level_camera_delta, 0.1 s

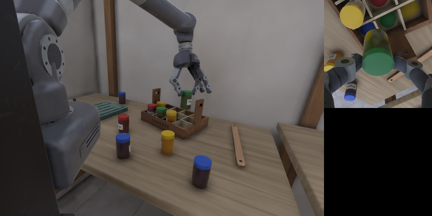R 122 160 712, 12 98 -17, 94 -5 33, 43, tips 0 -34 175, 30 98 175, 0 32 178, -30 95 176. Base. Camera 364, 2 33 94, 100 -5 0

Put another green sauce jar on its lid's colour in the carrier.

R526509518500494499485t500525491i500500500m500463486r500500500 B500500500
